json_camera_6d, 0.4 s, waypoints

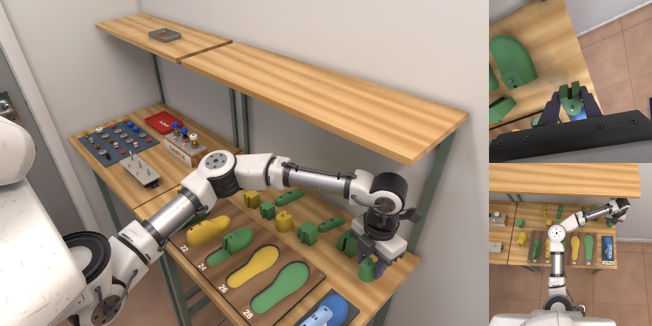R 291 238 813, 6 80 59, 53 48 -70, 38. Base. Camera 765, -6 -80 -59
{"arm": {"position": [0.291, 0.238, 0.813], "rotation": [0.849, -0.354, 0.393, 0.525, 0.481, -0.702], "gripper": 0.038}, "base": [0.000, 0.000, 0.000]}

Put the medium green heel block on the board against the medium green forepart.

{"arm": {"position": [0.214, 0.197, 0.805], "rotation": [0.835, -0.365, 0.412, 0.547, 0.471, -0.692], "gripper": 0.032}, "base": [0.000, 0.000, 0.000]}
